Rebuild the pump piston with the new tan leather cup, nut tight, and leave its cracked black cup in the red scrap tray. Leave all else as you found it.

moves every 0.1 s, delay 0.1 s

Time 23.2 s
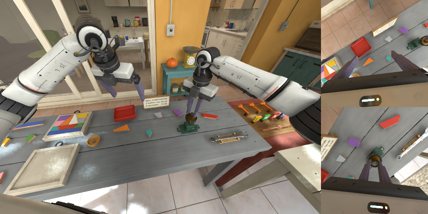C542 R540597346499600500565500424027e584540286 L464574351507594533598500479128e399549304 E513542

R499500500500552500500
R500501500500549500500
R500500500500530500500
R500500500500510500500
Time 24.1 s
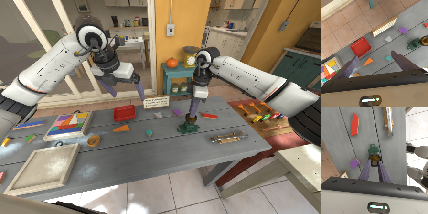C542 R539597346500600500483500402027e584541286 L464574351507594533598500479128e399549304 E513542

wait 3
R500500500500500500495
hold
hold
R500500500500477500500
R500500500500455500500
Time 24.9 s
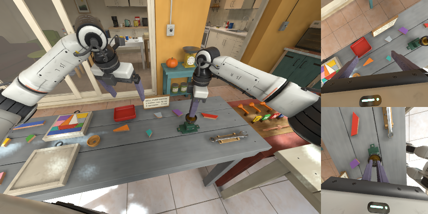C542 R539597346500600500488500401016e584541286 L464574351507594533598500479128e399549304 E513542

R501500500500449500500
R500500501500448500500
R500500501500448500500
R500500502501448500500
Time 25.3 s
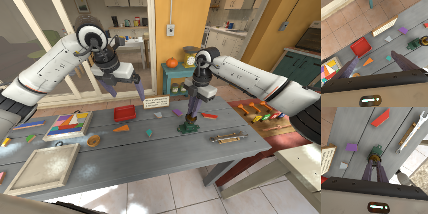C542 R540597346500600499562499422016e584540286 L464574351507594533598500479128e399549304 E513542

R500500502501447501500
R499500503501447501500
R499500503501448501500
R498500503501448501500
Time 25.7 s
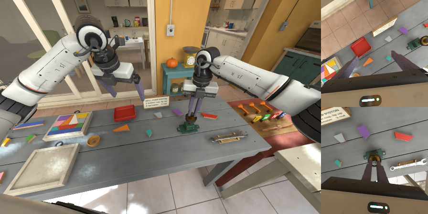C542 R540597345500600499600500491016e584539286 L464574351507594533598500479128e399549304 E513542

R498500503500448501500
R497500503500448501500
R497500503501447501500
R496500503501447501500
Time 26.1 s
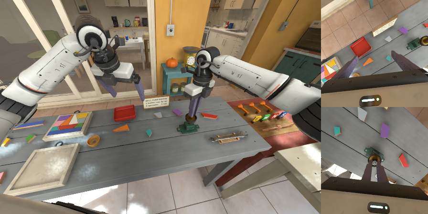C542 R540597345501600499576500565016e584539286 L464574351507594533598500479128e399549304 E513542

R496500502501448501500
R495500502500447502500
R495500502500447502500
R495500501500447501500
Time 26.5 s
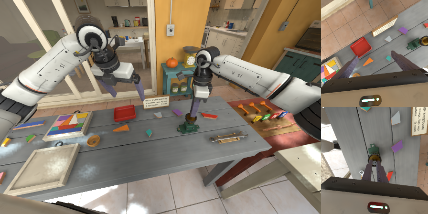C542 R541597346501600500506500600016e584538286 L464574351507594533598500479128e399549304 E513542

R495500500500447501500
R495500500500448501500
R495500499499448501500
R495500499499447501500
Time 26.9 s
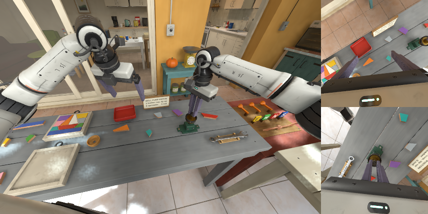C542 R541597346501600501432500574016e584537286 L464574351507594533598500479128e399549304 E513542

R496500499499447501500
R496500498499447501500
R497500498499447501500
R497500498499451500511
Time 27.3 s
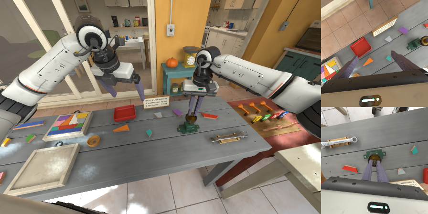C542 R540597346500600501400500502016e585537286 L464574351507594533598500479128e399549304 E513542

R498500498499470500500
hold
hold
R499500498499500500500
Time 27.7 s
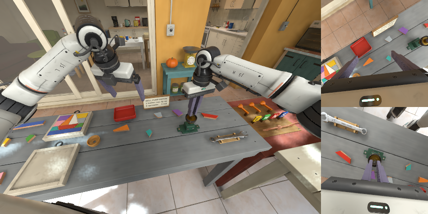C542 R540597346500600501406501465016e585537286 L464574351507594533598500479128e399549304 E513542

hold
R499500500500504500500
R499500500500523500500
R500500500500542500500
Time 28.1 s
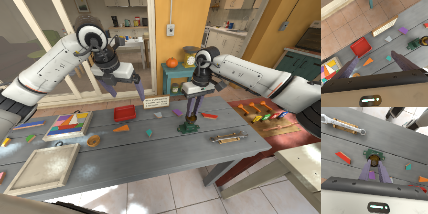C542 R540597346500600500405500467027e584537286 L464574351507594533598500479128e399549304 E513542

R501500500500550500500
R500500500500552500500
R500500500500553500500
R500500500500552500500
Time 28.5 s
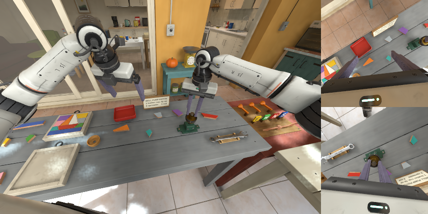C542 R540597346501600500412501547027e584537286 L464574351507594533598500479128e399549304 E513542

R500500500500552500500
R500500500500552500500
R500500500501552500500
R500500500501553500500e502505500
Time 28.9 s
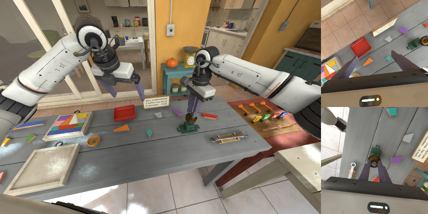C542 R540597346501600500463501593027e584537286 L464574351507594533598500479128e399549304 E513542

R500500500500553500500
R500501499500552500500
R500500500500552500500
R500500500500552500500
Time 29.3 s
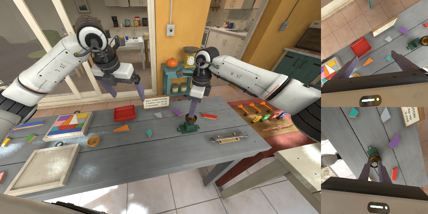C542 R540597346501600500550500586027e584539286 L464575351507594533598500479128e399549304 E513542

R500500500500552500500
R500500500501552500500
R500500500501552500500
R500500500500552500500
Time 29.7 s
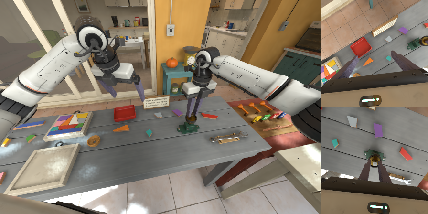C542 R540597346500600500594500533027e584539286 L464575351507594533598500479128e399549304 E513542

R500500500500552500500
R500500500500552500500
R500500500500553500500
R500500500500553500500
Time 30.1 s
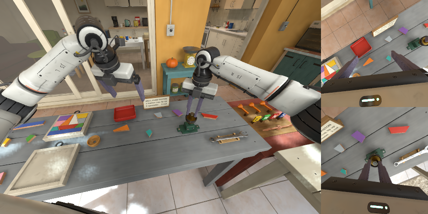C542 R540597346500600500584500446027e584540286 L464575351507594533598500479128e399549304 E513542

R500501500500552500500
R500501500500552500500
R500500500500552500500
R500499500500548500500e499504500
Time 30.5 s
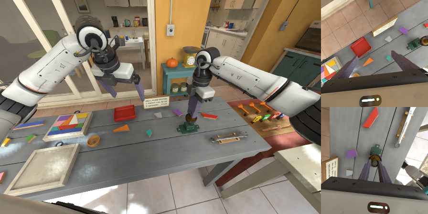C542 R540597346500600500529500404027e584541286 L464575351507594533598500479128e399549304 E513542

R500499500500530500500
hold
hold
R500500500500500500485
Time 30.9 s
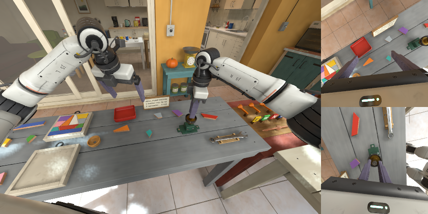C542 R540598346500600500483500401027e584542286 L464575351507594533598500479128e399549304 E513542

R500500500
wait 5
R500500500500500500495
hold
hold
R500500500500478500500
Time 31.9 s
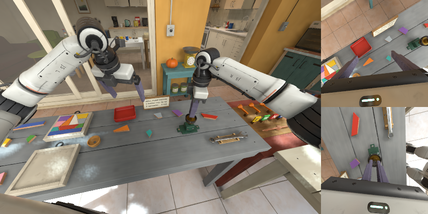C542 R540598346500600500483500401016e584542286 L464575351507594533598500479128e399549304 E513542

R500500500500455500500
R500500500500448500500
R500500501500448500500
R500500501500448500500
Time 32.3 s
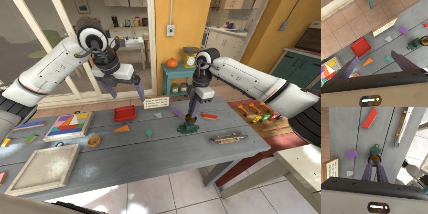C542 R540598346500600500536500407016e584542286 L464575351507594533598500479128e399549304 E513542

R500500502500448500500
R499500502500448500500
R499500502500448500500
R499500503501447500500
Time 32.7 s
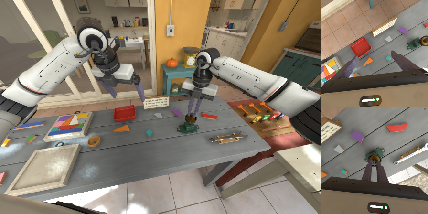C542 R540598346500600499592500461016e584541286 L464575351507594533598500479128e399549304 E513542

R498500503501447501500
R498500503500448501500
R497500503501448501500
R497500503501447501500
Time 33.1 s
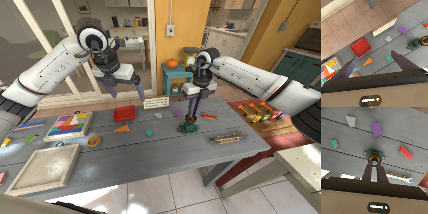C542 R540598346501600499592500539016e584540286 L464575351507594533598500479128e399549304 E513542

R497500502501447501500
R496500502501448501500
R496500502500448501500
R496500501500447501500
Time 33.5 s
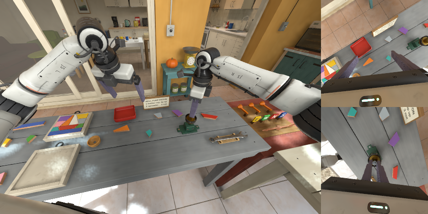C542 R541598346501600500544500590016e584539286 L464575351507594533598500479128e399549304 E513542

R495500501500447501500
R495500500499447501500
R495500500499447501500
R496500500499447501500
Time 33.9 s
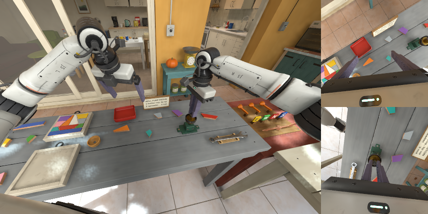C542 R541598346501600500466500594016e584538286 L464575351507594533598500479128e399549304 E513542

R496500499499448501500
R496500499499448501500
R496500499499447501500
R497500498499447500500
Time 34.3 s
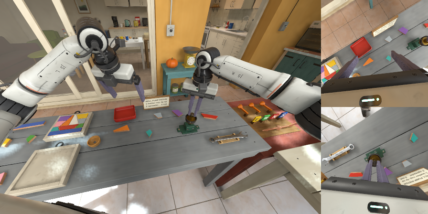C542 R540598346501600501409500541016e584538286 L464575351507594533598500479128e399549304 E513542

R497500498500451500511
R498500498499470501500
R498500498499490500500
hold
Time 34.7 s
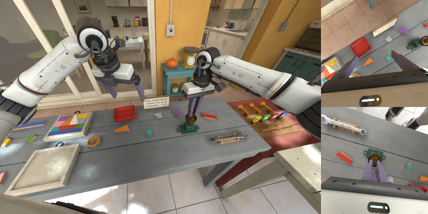C542 R540597346500600500406500467023e585537286 L464575351507594533598500479128e399549304 E513542

R500500500500504500500
R501500501500522500500
R500500500500542500500
R499500500500551500500
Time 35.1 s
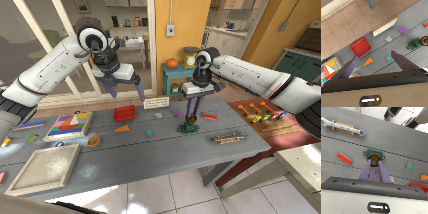C542 R540597346500600500402500479027e584537286 L464575351507594533598500479128e399549304 E513542

R500500500500552500500
R500500500500552500500
R500500500500553500500
R500500500500553500500e500505500
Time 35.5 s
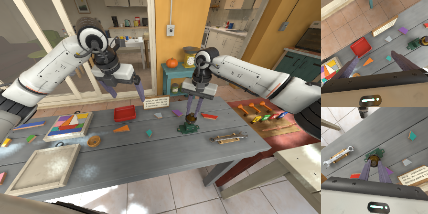C542 R540597346500600500411500546027e584537286 L464575351507594533598500479128e399549304 E513542

R500501500500552500500
R500501499500552500500
R500499500501552500500
R500500500500552500500
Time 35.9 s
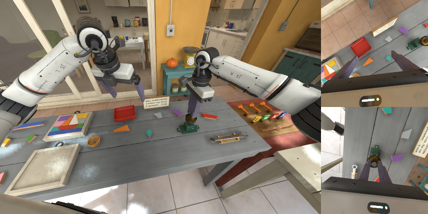C542 R540597346500600500482500598027e584539286 L464575351507594533598500479128e399549304 E513542

R500500500500552500500
R500500500500552500500
R500500500500552500500
R501500500500552500500
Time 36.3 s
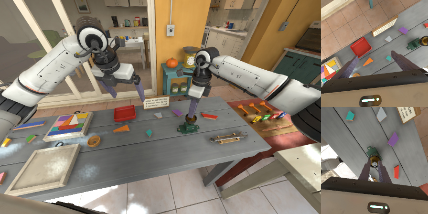C542 R539597346500600500559500581027e584539286 L464575351507594533598500479128e399549304 E513542

R500500500500552500500
R500500500500553500500
R500500500500553500500
R500500500500552500500
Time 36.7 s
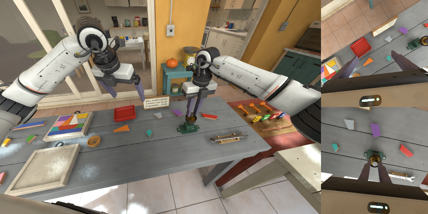C542 R540597346500600499599500514027e584540286 L464575351507594533598500479128e399549304 E513542

R500500500500552500500
R500500500500552499500
R500500500500552499500
R499500500500552500500
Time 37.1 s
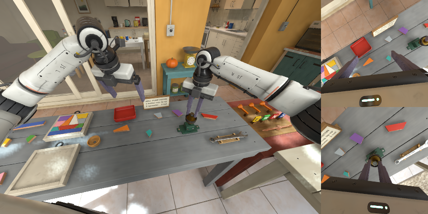C542 R540597346500600500578500438027e584540286 L464575351507594533598500479128e399549304 E513542

R500500500500552500500
R501500500500552500500e499507500
R500500500500549500500
R499501500500530500500
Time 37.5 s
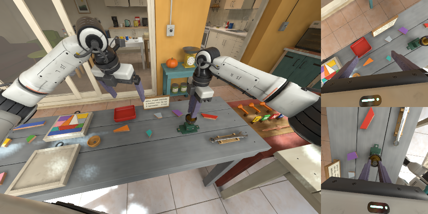C542 R540597346500600500520500402027e584542286 L464575351507594533598500479128e399549304 E513542

R500501500500510500500
R500500500
R500499500500500500485
hold
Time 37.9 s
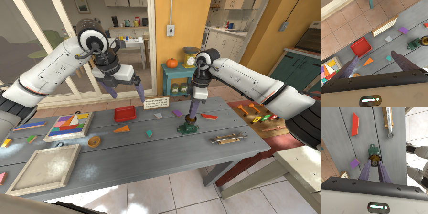C542 R540598346500600500483500402027e584544286 L464576351507594533598500479128e399550304 E513542

R500500500
hold
hold
hold
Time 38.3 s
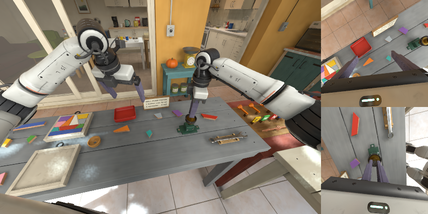C542 R540598346500600500483500401016e584543286 L464576351507594533598500479128e399550304 E513542

R500500500500500500495
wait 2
R500500500500477500500
R500500500500455500500
R500500500500449500500
R500500501500448500500
